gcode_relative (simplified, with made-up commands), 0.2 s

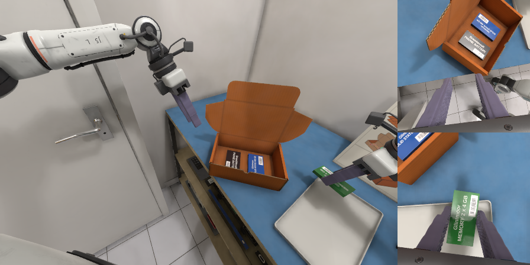R 498 -311 931, 20 17 -97, 62 -78 -1, 47. L 516 148 1043, 3 -42 -91, -69 -66 28, 44. Base. Camera 151 23 1332, 72 21 -67, 28 -96 0

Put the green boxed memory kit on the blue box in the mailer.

T1 G91 G1 X12.3 Y40.7 Z17.5 A-0.5 B1.2 C-6.8 S44.5
